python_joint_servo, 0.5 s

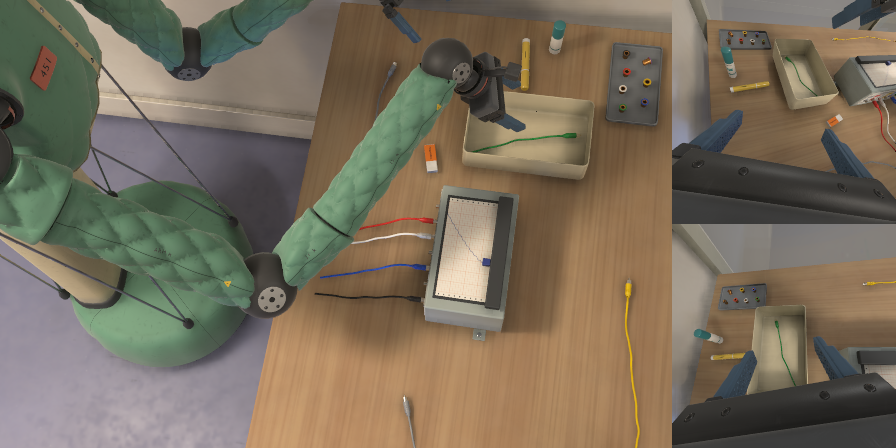R joints 48 13 -47 88 17 -84 -137, 948 13 221, 61 3 -79, 4 -100 0, 80. L joints 16 1 9 112 31 -90 148, 795 241 185, 60 -44 -67, -56 -83 4, 110. Torso joints 818. Camera 791 -805 1735, -11 36 -93, 99 2 -11
right.servo_j([0.836, 0.221, -0.816, 1.536, 0.291, -1.473, -2.396])
right.gripper.move(0.080)
left.servo_j([0.271, 0.014, 0.163, 1.957, 0.534, -1.573, 2.575])
left.gripper.move(0.110)
torso.move(0.818)

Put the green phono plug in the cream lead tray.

right.servo_j([0.836, 0.223, -0.816, 1.543, 0.293, -1.480, -2.395])
